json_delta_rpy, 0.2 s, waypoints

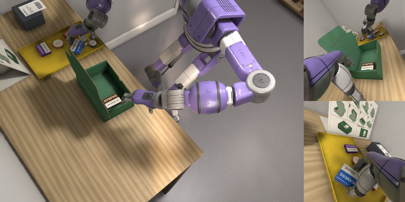R 529 -182 47, 0 1 -100, 79 -62 0, 47, tips 16 15 124, 21 77 125, 4 77 125, -13 76 121. L 430 291 153, 11 -13 -99, -65 74 -17, 96, tips 15 13 123, 21 -102 125, 4 -107 125, -13 -107 122. Base. Camera 758 765 1201, -32 -39 -87, -88 45 13

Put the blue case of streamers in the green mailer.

{"right": {"position": {"x": 0.0, "y": 0.0, "z": 22.0}, "rotation": {"roll": -0.1, "pitch": 0.1, "yaw": 0.0}, "grip": 0.33, "thumb": {"thumb_x": 0.1, "thumb_y": 18.4, "thumb_z": -2.9}, "index": {"index_x": -0.2, "index_y": -10.6, "index_z": -1.4}, "middle": {"middle_x": 0.2, "middle_y": -5.4, "middle_z": -1.0}, "ring": {"ring_x": 0.2, "ring_y": -2.4, "ring_z": -0.4}}, "left": {"position": {"x": -0.1, "y": 0.1, "z": 0.2}, "thumb": {"thumb_x": 0.1, "thumb_y": 0.0, "thumb_z": 0.0}, "index": {"index_x": 0.2, "index_y": -3.7, "index_z": -1.3}, "middle": {"middle_x": 0.1, "middle_y": 0.9, "middle_z": -0.3}, "ring": {"ring_x": 0.1, "ring_y": 0.4, "ring_z": 0.0}}, "base": {"forward": -0.1, "left": 0.1, "turn_left": 0.0}}
